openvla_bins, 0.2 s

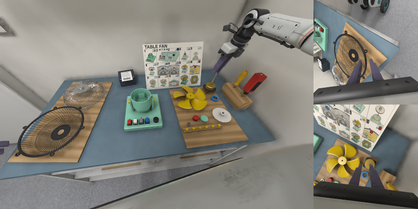R 355 -201 628, -10 50 86, 89 -34 30, 28. L -629 176 423, 38 25 89, -59 80 3, 29. Base. Head -15 50. Camera 535, 0 -65 -76

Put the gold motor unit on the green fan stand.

142 123 137 130 134 138 56 128 128 128 128 128 128 59 128 128 128 128 128
